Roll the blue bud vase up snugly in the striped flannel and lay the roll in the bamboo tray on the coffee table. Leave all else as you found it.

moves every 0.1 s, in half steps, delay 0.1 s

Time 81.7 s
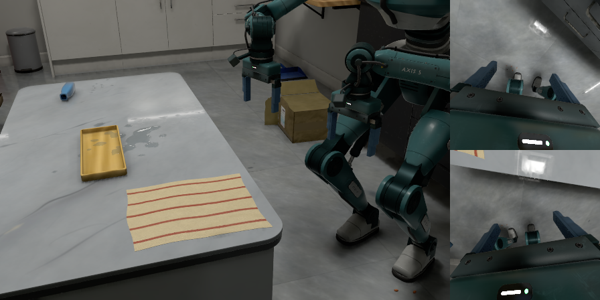C527 R520619546500600500440500580110e523571620 L571625493500600500439500579110e643576470

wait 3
R500498500e498506499 L500498500e498506499
Re496512499 Le498512496
Re494514498 Le496516495
Re494516498 Le496516495
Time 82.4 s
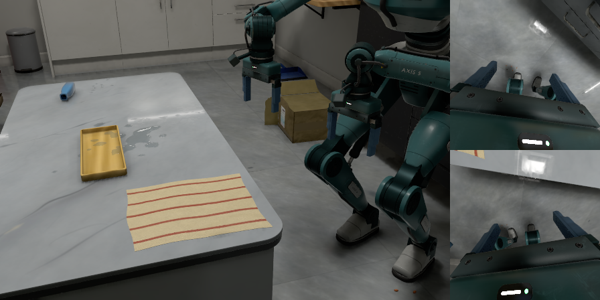C527 R520619546500600500440500580110e523573620 L571625493499600500439500579110e643578470

Re495518497 Le496518495
Re495520497 Le493522496
Re493522496 Le492524494
Re492526494 Le492526494
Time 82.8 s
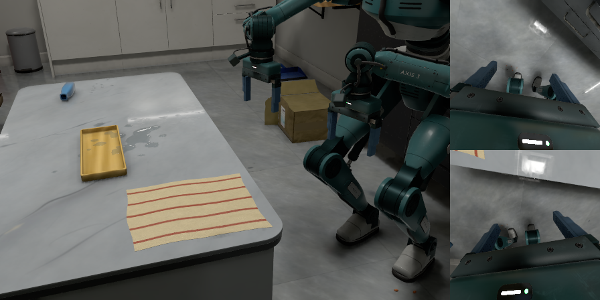C527 R520618546500600500440500580110e521576620 L571625493500600500439500579110e642582469

Re492526494 Le490528493
R500498500e493526493 Le490528493
Re493526493 Le489528495
Re493526493 L499498502e489528495
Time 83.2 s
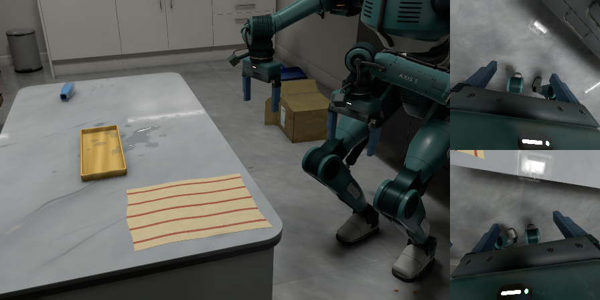C527 R520618546500600500440500580110e520582619 L571625493499600500439500579110e641587468

Re493526493 Le487528494
Re492528490 Le487528494
Re492528490 Le486528495
Re492526490 Le486528495
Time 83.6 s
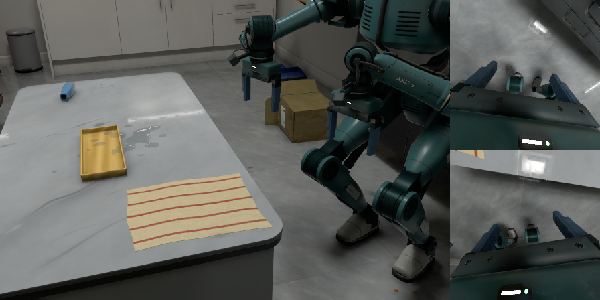C527 R520618546500600500440500580110e518587617 L571625493499600500439500579110e638593466

Re492526490 Le486528495
Re492522490 Le486524495
Re490514493 L500502500e490516490
Re488508497 Le491508489
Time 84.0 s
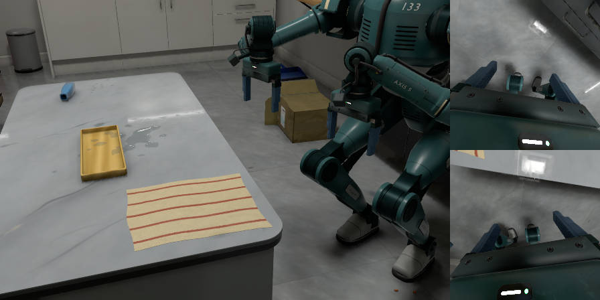C527 R520618546500600500440500580110e517593615 L571625493499600500439500579110e635599465

R501502503e491504499 Le493504488
Re493502500 Le494502491
R500502500e493502500 Le496502492
hold
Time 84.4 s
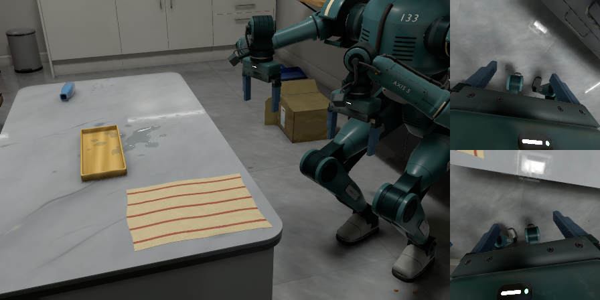C527 R520618547500600500440500580110e515594614 L571625493499600500439500579110e634600463

Re496502499 Le498502496
hold
hold
hold
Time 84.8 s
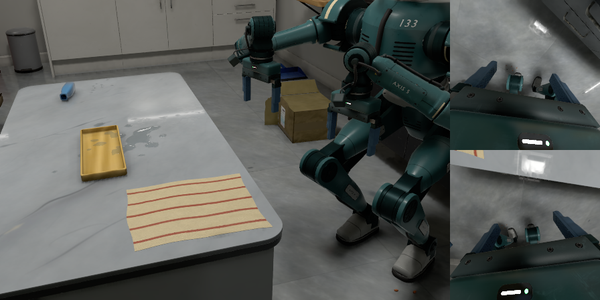C527 R520619546500600500440500580110e514594614 L571625493500600500439500579110e633601462

hold
hold
L500502500
hold
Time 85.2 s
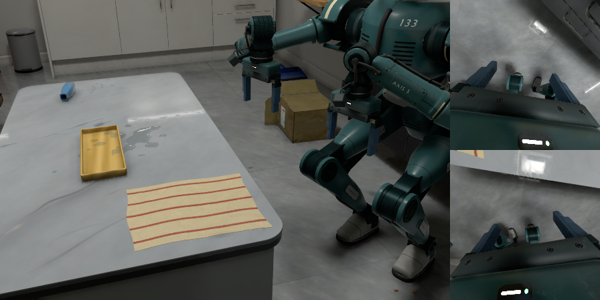C527 R520618546500600500440500580110e514594614 L571625493500600500439500579110e633601462

B500499501
B499497502
B498495503
B496493505
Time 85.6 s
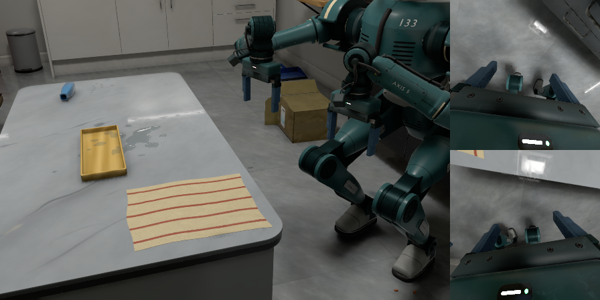C527 R519619547500600500439500580110e513594614 L571625493500600500439500579110e633601463

B495490507
B495488508
B494486509
B493484511
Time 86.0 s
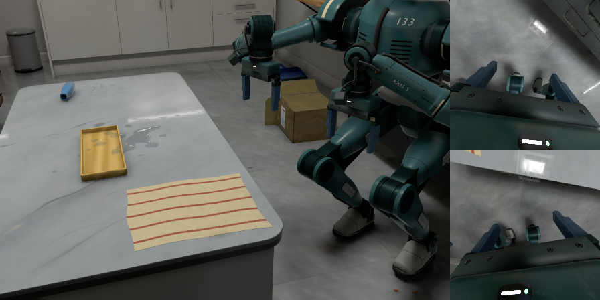C527 R519619549500600500438500578110e512594616 L572625497500600500437500578110e635601467

B492482512
B492480513
B491478515
B489476516
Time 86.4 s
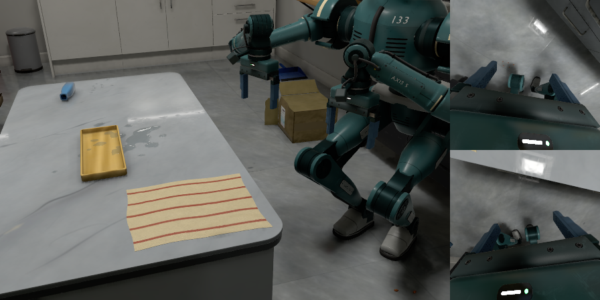C527 R518619553500600500435500576110e509594620 L573625503500600500434500575110e637601475

B488474517
B488472519
B488471520
B487469521
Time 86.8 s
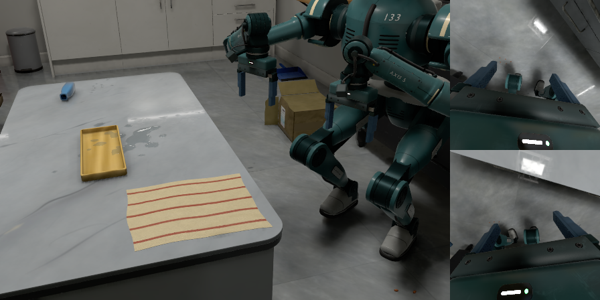C527 R517619559500600500431500572110e504594625 L574625512500600500430500572110e639601487

B486468522
B486466523
B486465523
B485464524
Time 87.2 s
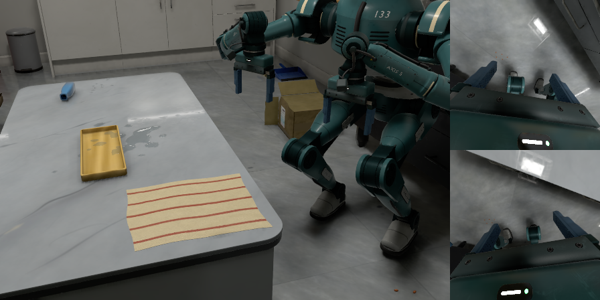C527 R515619566500600500426500568110e498594631 L575625522499600500426500567110e642601501

B484463525
B483461526
B483460526
B483460527
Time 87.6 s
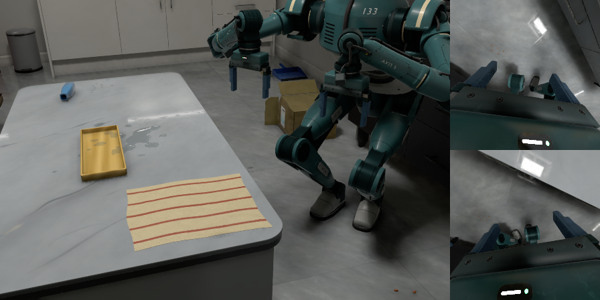C527 R512619574500600500422500562110e490594637 L575625535499600500421500561110e643601519

B484460528
B483459528
B483458528
B482458528
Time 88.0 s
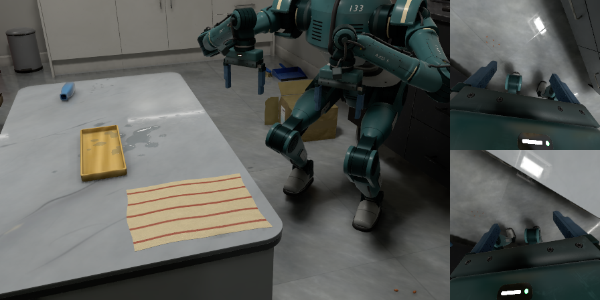C527 R508619582500600500417500555110e481594643 L574625548500600500416500555110e643601538

B483458528
B482458528
B482458528
B482458528
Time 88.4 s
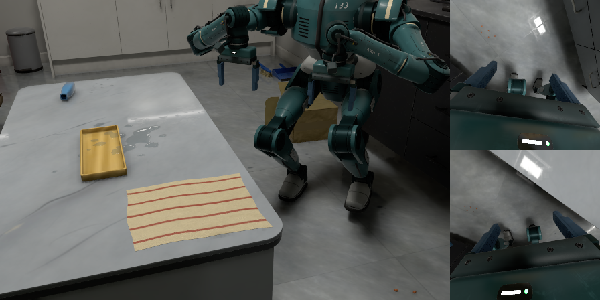C527 R503619590500600500412500548110e472594649 L572625562500600500412500547110e642601557

B483458528
B483459528
B483460527
B483460527
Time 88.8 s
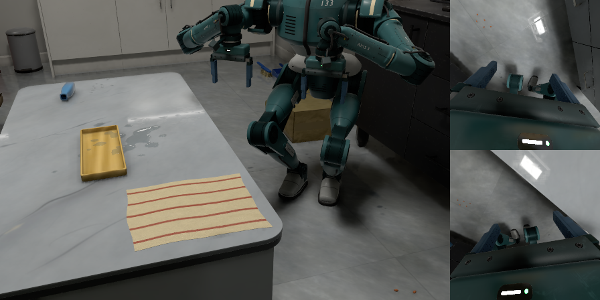C527 R498619598500600500409500541110e461594654 L569625576500600500408500540110e639601576

B484461526
B485462526
B485463525
B485464524
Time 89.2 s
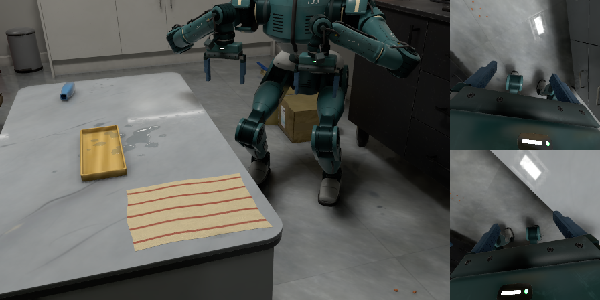C527 R492619604500600500406500534110e452594657 L565625588500600500406500533110e634601594

B485465523
B485467522
B486468521
B487470521
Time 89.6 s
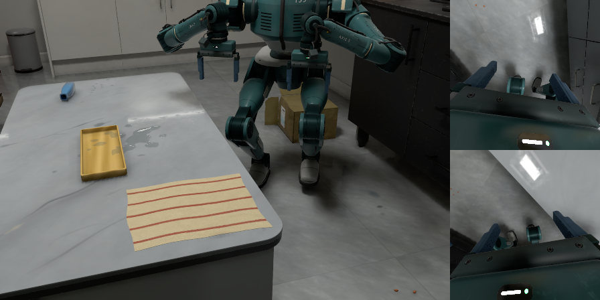C527 R487619610500600500404500527110e443594660 L561625598500600500404500526110e629601610

B488471520
B489473518
B489475517
B490477516
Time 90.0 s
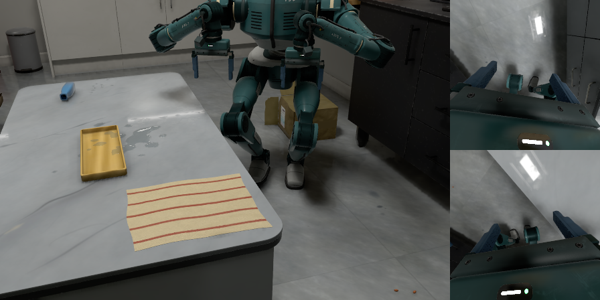C527 R482619614500600500402500522110e435594662 L556625607500600500402500521110e624601622

B491478514
B492480513
B492482512
B493485511
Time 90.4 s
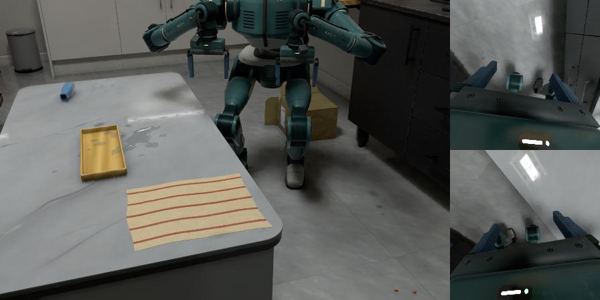C527 R479619617500600500402500518110e429594663 L553625613500600500401500517110e620601632

B494487509
B495489507
B496491506
B497494504
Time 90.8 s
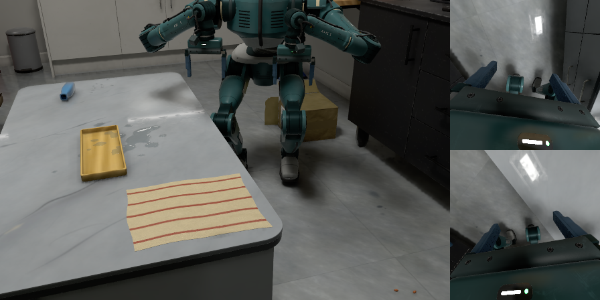C527 R477619619500600500401500515110e425594664 L551625617500600500401500514110e617601637

B498496503
hold
hold
hold
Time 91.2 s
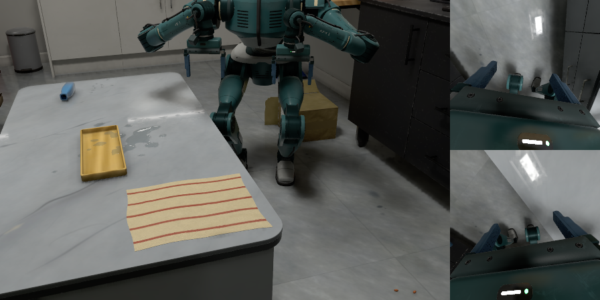C527 R476619620500600500401500514110e424594664 L550625618500600500401500514110e616601639

R457504517497498501465e454480536
R413508533496496499500e417460572
R391510540496494499500e406450596
R395512540496494499500e425464596
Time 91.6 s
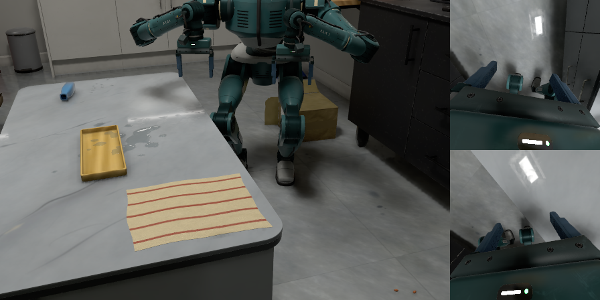C527 R464620624500600498401500513093e416590671 L550625618500600500401500514110e616601639

R395510540494494501500e436480602
R397510541496494499500e449484601
R395510540496494499500
R395512540494496501500
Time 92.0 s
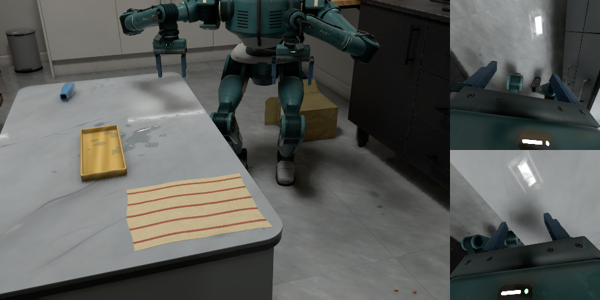C527 R442622632501600494400501508075e401584692 L550625618500600500401500514110e616601639

R395512540494496501500
R395510540494494501500
R395510540496494499500
R395512540496494499500
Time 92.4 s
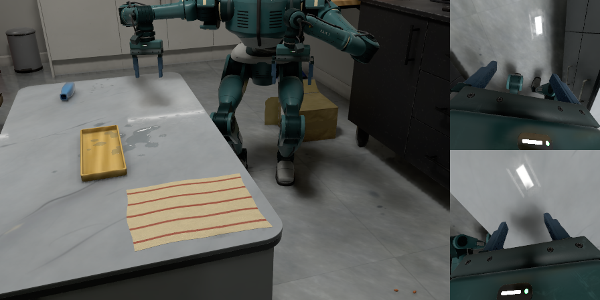C527 R420624640501599490400501504075e395580713 L550625618500600500401500514110e616601639

R394512539494494501500
R397512539494494501500
R397512539494496501500
R395514540494496501500
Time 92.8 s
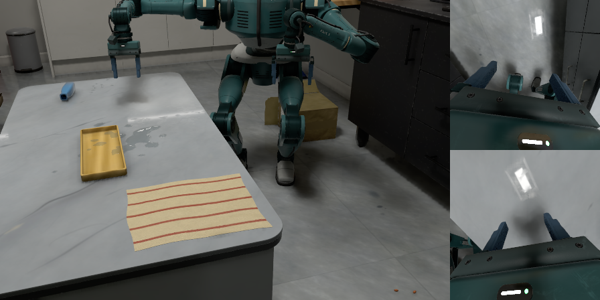C527 R398627649501599486400501499075e395574730 L550625618500600500401500514110e616601639

R397514541494494501500
R398514540494494501500
R397514539494494501500
R397514539494494501500
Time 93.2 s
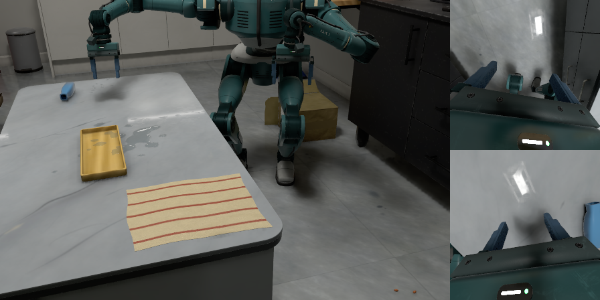C527 R376630657502598482400501495075e397570738 L550625618500600500401500514110e616601639

R397514541494494501500
R395514540494494501500
R397514539494494501500
R399516538494494501500
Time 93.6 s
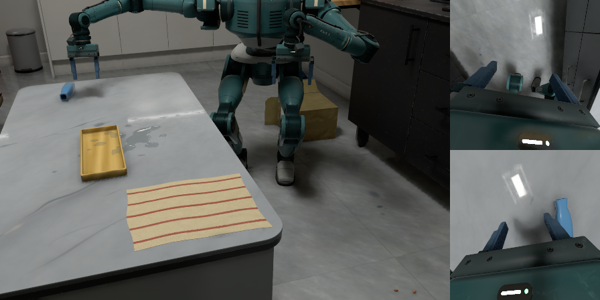C527 R354632665503598478400501491075e397570738 L550625618500600500401500514110e616601639

R403514536494496501500
R407512534494496501500
R437508522
R474506509
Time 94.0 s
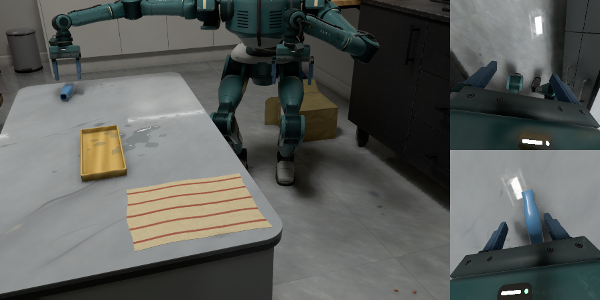C527 R333635673504596474401500488075e395575728 L550625618500600500401500514110e616601639

hold
hold
hold
R497526501
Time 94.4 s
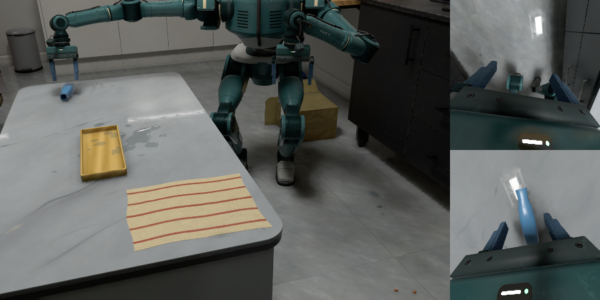C527 R332635673503597474401500488075e395577725 L550625618500600500401500514110e616601639

R496552502500498500500
R496566502
R497558505
R498536503
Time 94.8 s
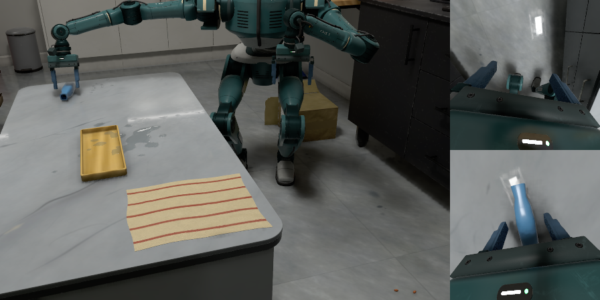C527 R331646674504597474401500487075e395580723 L550625618500600500401500514110e616601639

R499514502
hold
R500500500500500500460
R500500500500500500460
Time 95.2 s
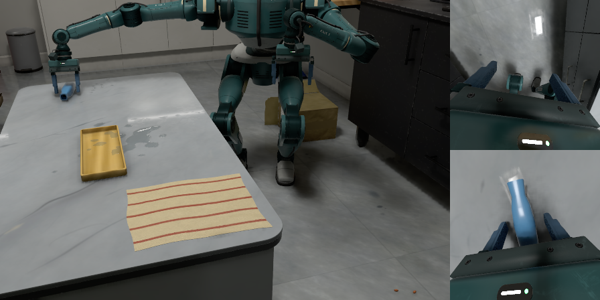C527 R331649674503597474401500487075e395581721 L550625618500600500401500514110e616601639

R500500500500500500460
R500500500500500500466
hold
hold
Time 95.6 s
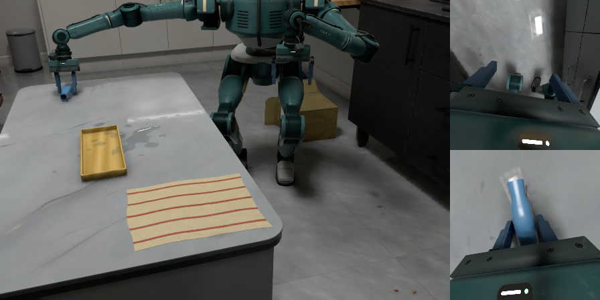C527 R331649674503597474401500487044e395581721 L550625618500600500401500514110e616601639

hold
hold
hold
R500500500500500500490
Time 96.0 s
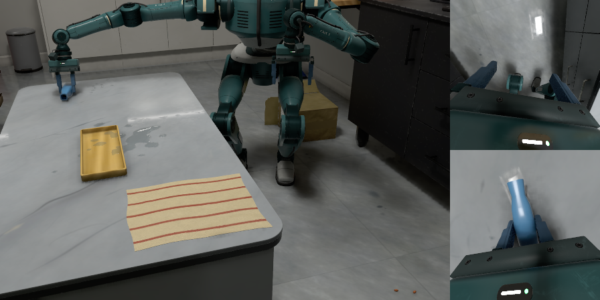C527 R331649674503597474401500487040e395581721 L550625618500600500401500514110e616601639

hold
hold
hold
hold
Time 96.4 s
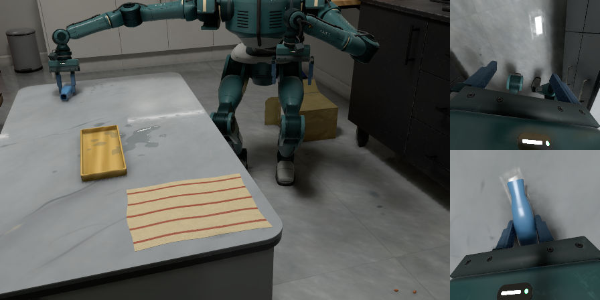C527 R331649674503597474401500487040e395581721 L550625618500600500401500514110e616601639

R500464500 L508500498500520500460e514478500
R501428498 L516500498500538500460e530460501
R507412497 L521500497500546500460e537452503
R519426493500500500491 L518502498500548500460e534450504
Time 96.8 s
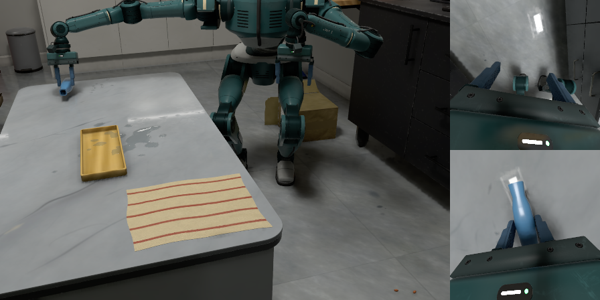C527 R331639674503597474401500487041e395579723 L552625617500600499405500531092e619597639

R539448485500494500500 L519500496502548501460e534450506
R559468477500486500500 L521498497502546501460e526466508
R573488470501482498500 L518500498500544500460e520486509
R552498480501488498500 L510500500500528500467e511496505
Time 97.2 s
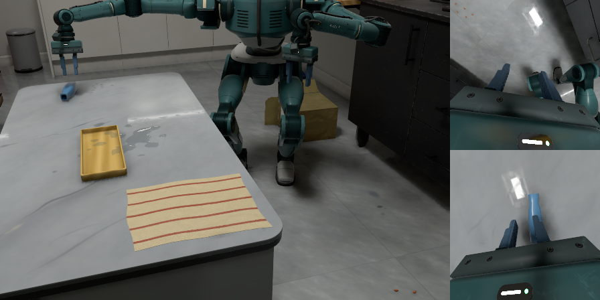C527 R341629670504597475402499480032e395573731 L556625617500600500421500562056e626588641

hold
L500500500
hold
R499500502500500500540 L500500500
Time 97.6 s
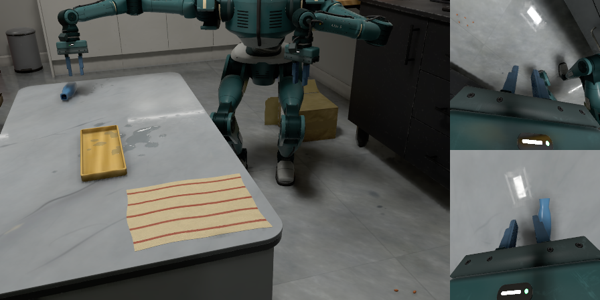C527 R345630669506597475403500477032e396572734 L557625617500600500427500568028e627587641

R486508510500504500540
R470518519500510500540
R462524525500514500534
R460524526500516500500
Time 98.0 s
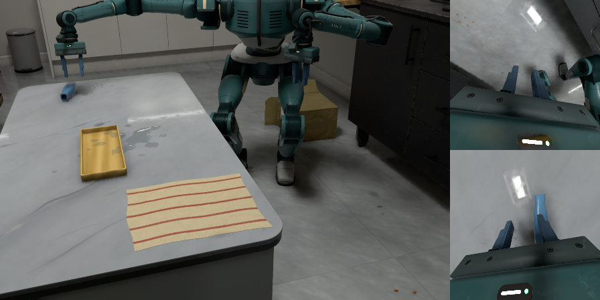C527 R341632671505597475402500482054e396572733 L557625617500600500427500568028e627587641

R460524526500516500500
R462528525500514500500
R472536517500510500500
R484548509
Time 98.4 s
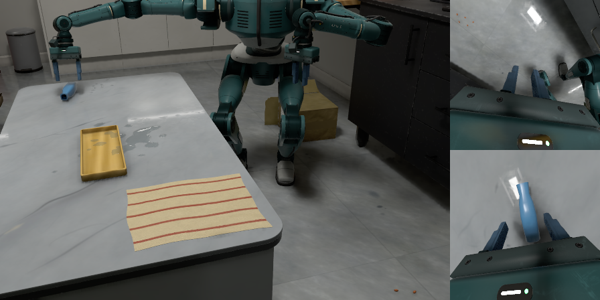C527 R333638676502597474400500492075e395574730 L557625617500600500426500568028e627587641

R496556502
R499558502
R500538500
R500516500
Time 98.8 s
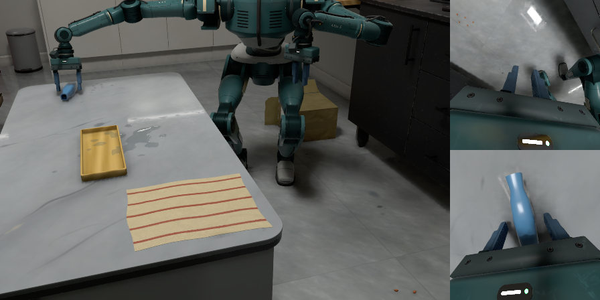C527 R332649677502597475400500493075e395578726 L557625617500600500426500568028e627587641

R500500500499500502500
R500500500499500502460
R500500500500500500460
R500500500500500500460
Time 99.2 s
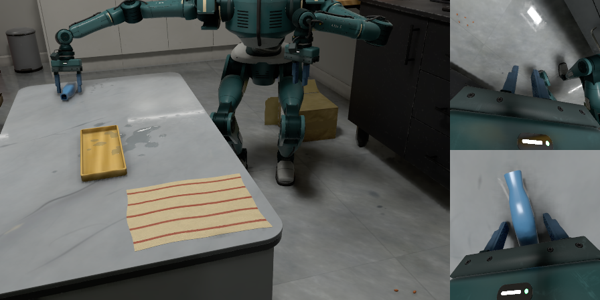C527 R332650677501597474400500493068e395578726 L557625617500600500426500568028e627587641

R500498500500500500467
hold
R500500500
hold
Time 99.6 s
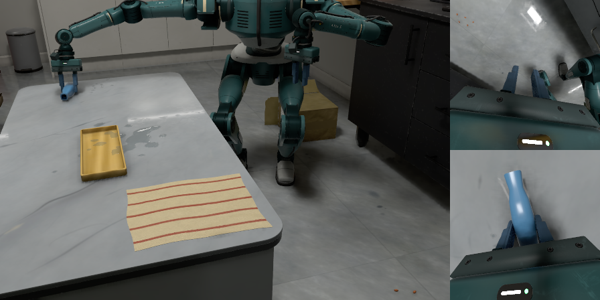C527 R332650677502597474400500493040e395578726 L557625617500600500426500568028e627587641

hold
hold
hold
R500464500 L507500500500518500500
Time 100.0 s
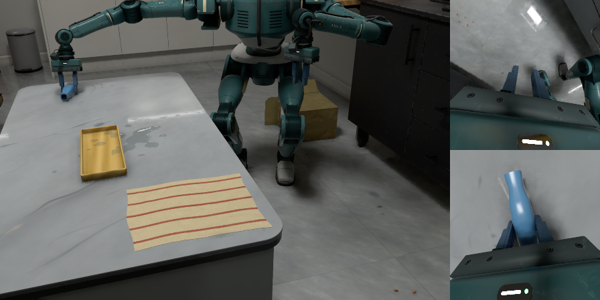C527 R332650677502597474400500493040e395578726 L557625617500600500426500568028e627587641

R501430498 L514502497500536500500
R507414497 L518502498500544500500
R520428492 L518502498500544500500
R540446484500492500500 L518502498500544500500
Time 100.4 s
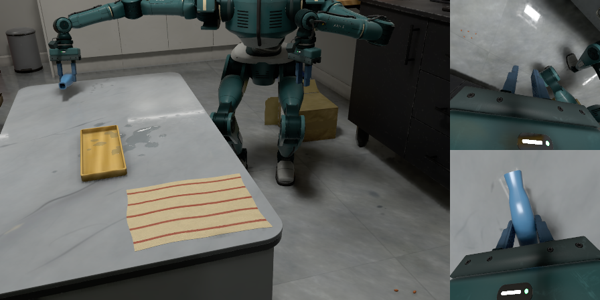C527 R333636676501597474400500493040e395575730 L560625616500600500445500584028e629587643

R560466476500484500500 L517502497500544500500
R578486466498480499500 L517502497500544500500
R591496462499478497500 L517502500499544502500
R597502460501478498500 L517502500500542500500
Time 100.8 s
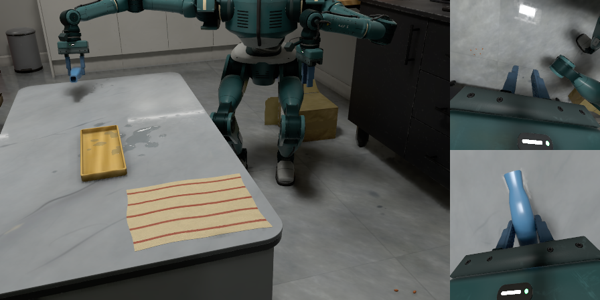C527 R347630671504597474402499482040e397569737 L564626616500600500475500597028e632587644

R599502461500478500500 L518502498500542500500
R599500461498478499500e504498515 L517504497500544500500
R599500461498478499500 L516502498500542500500
R597502460501478498500 L511502498500526500500
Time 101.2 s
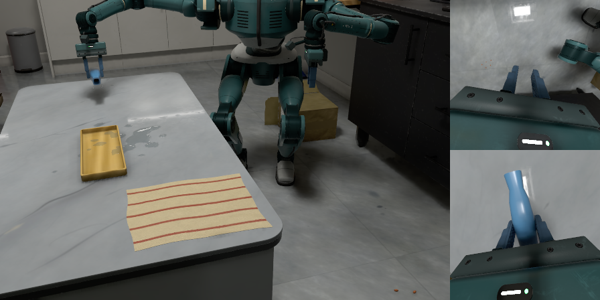C527 R368631663508597476406500466040e398567742 L567626616500600500507500600028e634587647

R597500460501480498500
R599500458500480500500
R599500458498478499500
R597502460498478499500
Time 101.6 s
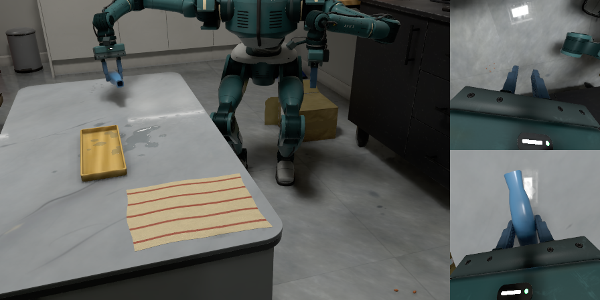C527 R389631654512597478412500453040e397568740 L568627615500600500514500599028e635587648

R591500462500480500500
R558500479500488500500
R522498493
hold
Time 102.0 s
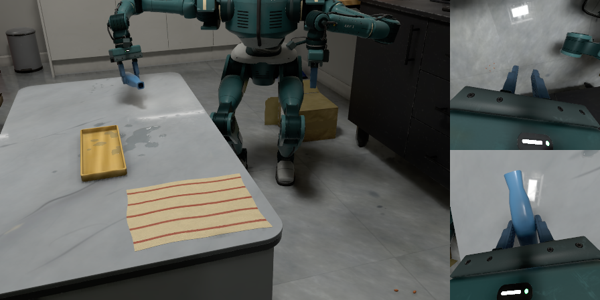C527 R404632648514597479418500443040e396571734 L568627615500600500514500599028e635587647

hold
hold
hold
hold
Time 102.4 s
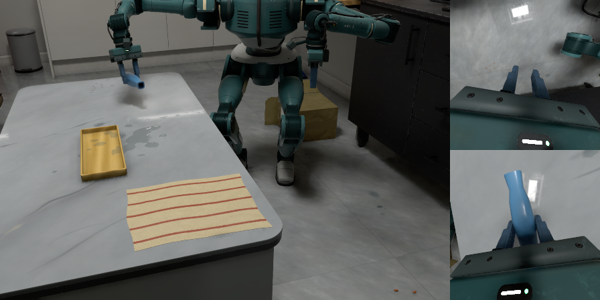C527 R404631648515597479418500443040e396571734 L568627615500600500514500599028e635587647

B501502499
B502503497
B503505496
B504507494
